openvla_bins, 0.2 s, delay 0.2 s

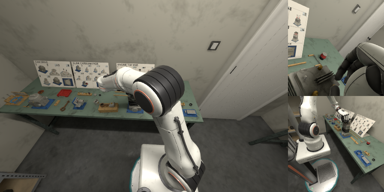R -60 -20 794, 22 54 81, 84 -53 12, 4, tips 24 48 154, 25 85 157, 9 62 103, -14 57 92, -30 56 84. Base. Head 3 49. Camera 1634, 0 -65 -76

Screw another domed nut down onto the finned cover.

128 127 129 128 88 81 8 128 128 128 128 128 128 128 128 128 128 128 128 128 128 128 128 128 128 128 128
